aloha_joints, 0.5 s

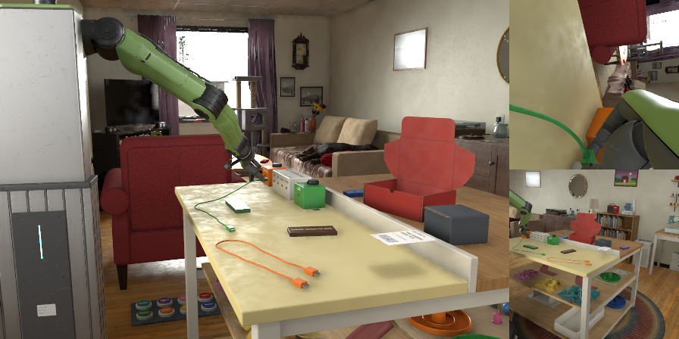R joints -20 57 70 -14 15, 367 -670 54, 9 -69 -72, 99 14 -1, 5, tips 14 32 124, 15 60 126, 7 45 62, -10 43 56. Torso joints 801. Base. Camera -1383 -366 387, 97 -15 -17, -16 -99 -1
[-0.355, 0.991, 1.215, -0.243, 0.263, 0.05, 0.014, 0.032, 0.124, 0.015, 0.060, 0.126, 0.007, 0.045, 0.062, -0.010, 0.043, 0.056, 0.801, 0.000, 0.000, 0.000]

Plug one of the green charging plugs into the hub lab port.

[-0.308, 0.965, 1.125, -0.173, 0.221, 0.00, 0.016, 0.047, 0.120, 0.018, 0.046, 0.121, 0.007, 0.045, 0.062, -0.010, 0.043, 0.056, 0.801, 0.000, 0.000, 0.000]
